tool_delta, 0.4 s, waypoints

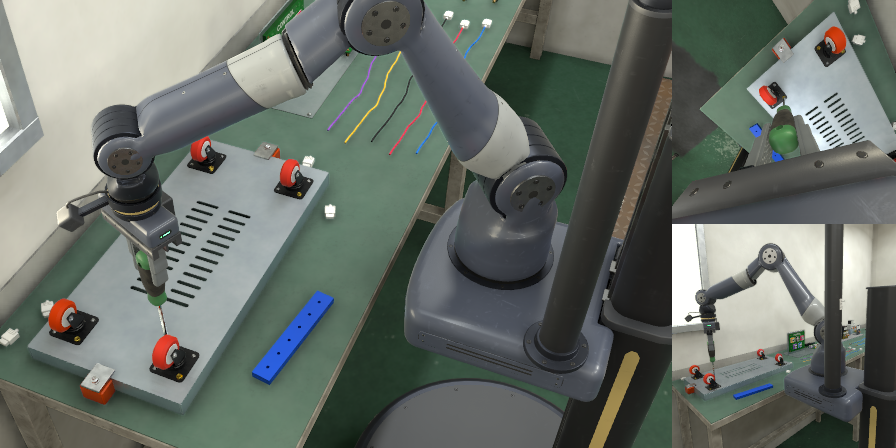R -255 866 790, -1 100 0, -72 -1 70, 31. Base. Camera 1049, 0 70 71, 100 0 0

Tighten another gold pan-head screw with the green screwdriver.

R499499499500500399490
